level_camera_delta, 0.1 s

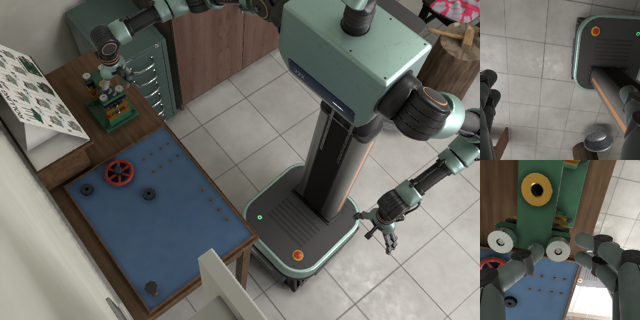R -375 1468 1031, 0 100 -1, 63 0 78, 33, tips 0 -26 145, 12 24 146, -12 24 147. L 466 1610 575, 0 100 0, -68 0 73, 126, tips 0 75 145, 12 -74 147, -12 -74 147. Base. Camera 2446, 2 89 46, 100 -2 0

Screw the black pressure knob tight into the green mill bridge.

R500490499500500500517t500491501i500510501m500510500 L500500500 B500500500
